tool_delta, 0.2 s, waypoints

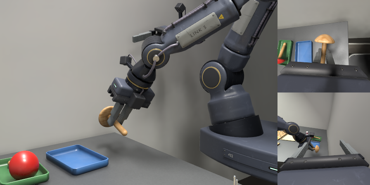R 29 16 1039, -79 20 -58, -62 -22 75, 110. L -64 223 876, -47 85 25, 80 28 54, 15. Camera 307, 0 16 99, 100 0 0

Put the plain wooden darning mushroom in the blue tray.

R500500500 L482413501504498493485
